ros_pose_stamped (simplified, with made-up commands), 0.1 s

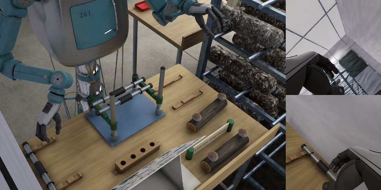R 308 -342 122, 20 -8 -98, 22 -97 12, 35, tips 15 22 124, 23 72 125, 6 72 126. L 525 255 481, 82 0 -57, -57 0 -82, 33, tips 15 -23 124, 24 -71 126, 7 -70 125. Base. Camera 1066 -538 1066, -54 46 -70, 62 78 3
right_pose: {position: {x: 0.3078, y: -0.3424, z: 0.1225}, orientation: {x: 0.987, y: 0.118, z: 0.093, w: 0.051}}
right_gripper: {position: 0.0353}
right_thumb: {thumb_x: 0.0146, thumb_y: 0.0218, thumb_z: 0.1241}
right_index: {index_x: 0.0233, index_y: 0.0722, index_z: 0.1253}
right_middle: {middle_x: 0.0061, middle_y: 0.0720, middle_z: 0.1256}
left_pose: {position: {x: 0.5253, y: 0.2552, z: 0.4808}, orientation: {x: -0.626, y: 0.628, z: -0.327, w: 0.327}}
left_gripper: {position: 0.0326}
left_thumb: {thumb_x: 0.0155, thumb_y: -0.0228, thumb_z: 0.1242}
left_index: {index_x: 0.0242, index_y: -0.0707, index_z: 0.1258}
left_middle: {middle_x: 0.0065, middle_y: -0.0700, middle_z: 0.1249}
base: {forward: 0.0000, left: 0.0000, turn_left: 0.000}

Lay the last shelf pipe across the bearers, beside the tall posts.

right_pose: {position: {x: 0.3240, y: -0.3915, z: 0.1073}, orientation: {x: 0.991, y: 0.045, z: 0.101, w: 0.076}}
right_gripper: {position: 0.0356}
right_thumb: {thumb_x: 0.0147, thumb_y: 0.0218, thumb_z: 0.1242}
right_index: {index_x: 0.0233, index_y: 0.0723, index_z: 0.1253}
right_middle: {middle_x: 0.0061, middle_y: 0.0721, middle_z: 0.1256}
left_pose: {position: {x: 0.5256, y: 0.2551, z: 0.4807}, orientation: {x: -0.626, y: 0.628, z: -0.327, w: 0.327}}
left_index: {index_x: 0.0242, index_y: -0.0708, index_z: 0.1258}
left_middle: {middle_x: 0.0065, middle_y: -0.0701, middle_z: 0.1249}
base: {forward: -0.0002, left: -0.0001, turn_left: 0.000}
